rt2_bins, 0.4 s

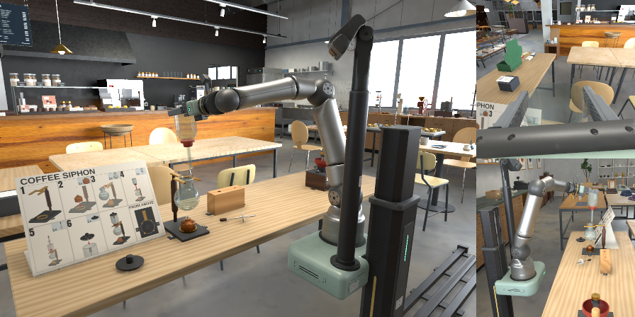R 473 412 457, 96 22 -19, 24 -97 7, 79. Base. Camera -537 963 525, 76 -62 -21, -63 -78 1

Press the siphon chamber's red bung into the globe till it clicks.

0 114 134 125 141 120 116 94 128 128 128
